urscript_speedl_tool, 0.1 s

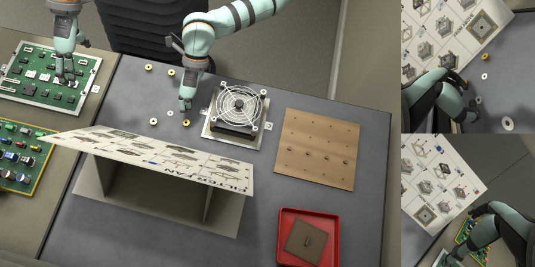R -263 689 460, 0 100 0, -25 0 -97, 81, tips 13 -10 103, 18 89 104, 3 90 105. L -38 907 480, 0 100 0, 19 0 98, 15, tips 14 -20 90, 14 -59 91, 5 -37 62. Base. Camera 933, 0 92 39, 100 0 0

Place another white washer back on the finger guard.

speedl(in_tool([0.000, 0.000, 0.000, 0.00, 0.00, 0.00]), a=5) # right
rq_move(0) # right
set_thumb([0.000, 0.000, 0.000]) # right
set_index([0.000, 0.000, 0.000]) # right
set_middle([0.000, 0.000, 0.000]) # right
speedl(in_tool([0.001, -0.003, 0.055, 0.00, 0.00, 0.00]), a=5) # left
rq_move(209) # left
set_thumb([0.000, 0.000, 0.000]) # left
set_index([0.000, 0.000, 0.000]) # left
set_middle([0.000, 0.000, 0.000]) # left
set_base([0.000, 0.000, 0.00])
